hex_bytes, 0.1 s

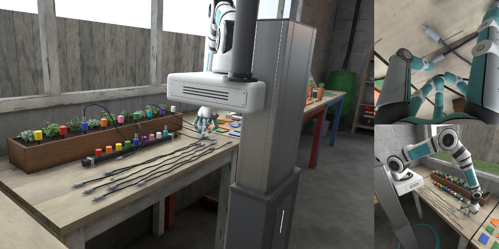R 123 427 1473, -2 100 4, -87 -3 49, 27, tips 0 -23 133, 111 -36 131, 15 19 133, -5 18 129, -12 21 144. Base. Camera 455, 1 25 97, 100 -5 0

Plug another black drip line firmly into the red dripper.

800800800800800800BBD800800800800800800800800800800800800800800800800800800
